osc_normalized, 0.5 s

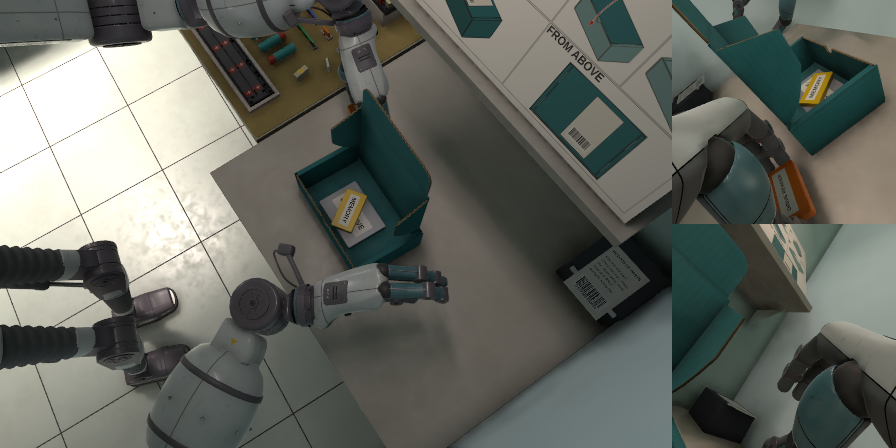R 748 -322 122, 81 -29 -51, 48 -16 86, 55, tips 21 21 153, 30 95 154, 6 96 155. L 793 50 54, 1 -2 -100, -8 100 -2, 62, tips 21 -16 153, 30 -98 154, 6 -98 155. Base. Camera 613 -455 934, 6 33 -94, 94 -34 -6

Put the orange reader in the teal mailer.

[0.004, -0.003, 0.000, 0.000, 0.000, 0.000, 0.08, 0.000, 0.000, 0.000, 0.000, 0.000, 0.000, 0.000, 0.000, 0.000, 0.000, 0.000, 0.000, 0.000, 0.000, 0.000, 0.21, 0.000, 0.000, 0.000, 0.000, 0.000, 0.000, 0.000, 0.000, 0.000, 0.000, 0.000, 0.000]
